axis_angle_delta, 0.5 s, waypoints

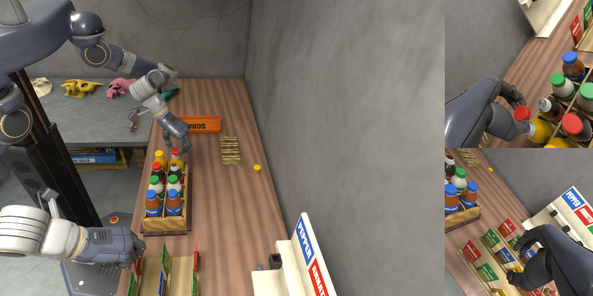R 390 -372 244, 0 -1 -100, 84 54 0, 37, tips 15 21 125, 23 73 125, 6 73 126, -10 40 66, -21 39 60. L 398 55 199, 0 0 -100, -97 26 0, 23, tips 14 -26 125, 24 -64 126, 6 -65 125, -10 -42 56, -22 -42 51. Base. Camera 636 -624 834, -8 75 -66, 99 14 4

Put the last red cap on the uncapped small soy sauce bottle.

right position: 0.0 0.0 0.0; gripper: 3.8; thumb: 0.0 0.1 0.0; index: 0.0 0.0 0.0; middle: 0.0 0.1 0.0; ring: 0.0 0.0 0.0; little: 0.0 0.0 0.0
left position: 0.1 -4.0 -1.4; rotation: -0.42 -0.27 -0.87 0.3; gripper: 0.8; thumb: 0.2 -1.6 -0.4; index: -0.2 1.0 -0.3; middle: 0.0 0.6 -0.2; ring: 0.0 0.0 0.0; little: 0.1 0.1 0.1
